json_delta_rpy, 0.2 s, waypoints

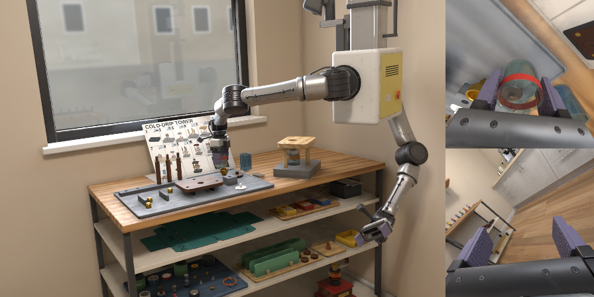R -98 238 682, -7 100 5, 85 8 -52, 94. L 634 174 886, 0 0 -100, 12 -99 0, 56. Base. Camera -595 1670 1344, 62 -76 -21, -78 -62 -6

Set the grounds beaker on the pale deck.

{"right": {"position": {"x": 0.0, "y": 0.6, "z": 0.5}, "rotation": {"roll": 0.4, "pitch": -0.2, "yaw": 0.1}}, "left": {"position": {"x": -53.3, "y": -41.6, "z": 59.5}, "rotation": {"roll": -0.2, "pitch": 0.3, "yaw": -0.4}, "grip": 0.49}, "base": {"forward": -0.2, "left": 0.1, "turn_left": 0.0}}
